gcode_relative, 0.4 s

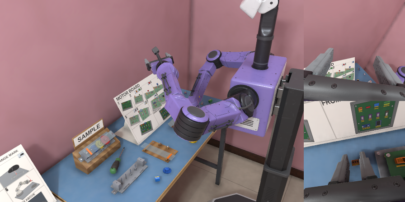R 497 -41 32, 62 -6 -78, -9 -100 0, 26. L 504 107 499, 67 -74 -7, -72 -67 18, 94. Base. Camera -113 1157 987, 46 -73 -51, -86 -51 -4

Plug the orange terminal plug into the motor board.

T1 G91 G1 X0.0 Y0.6 Z-0.7 A-0.1 B0.1 C0.1 S21.9
